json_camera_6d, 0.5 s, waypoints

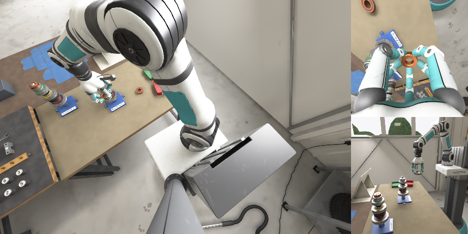R -372 -112 661, -1 39 92, -69 66 -28, 33, tips 0 -25 146, 23 -7 146, 14 19 146, -14 20 146, -23 -8 146. Base. Camera 1644, 0 -38 -92
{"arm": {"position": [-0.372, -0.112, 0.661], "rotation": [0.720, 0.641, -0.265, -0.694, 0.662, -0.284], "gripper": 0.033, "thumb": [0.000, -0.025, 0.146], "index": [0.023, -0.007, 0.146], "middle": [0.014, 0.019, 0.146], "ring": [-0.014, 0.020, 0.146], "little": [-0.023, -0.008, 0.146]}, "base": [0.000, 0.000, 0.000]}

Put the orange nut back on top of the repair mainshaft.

{"arm": {"position": [-0.421, -0.185, 0.667], "rotation": [0.999, -0.033, 0.014, 0.036, 0.923, -0.383], "gripper": 0.018, "thumb": [0.000, -0.006, 0.136], "index": [-0.005, 0.000, 0.129], "middle": [-0.002, -0.003, 0.131], "ring": [0.001, -0.004, 0.129], "little": [0.003, 0.003, 0.129]}, "base": [0.000, 0.000, 0.000]}
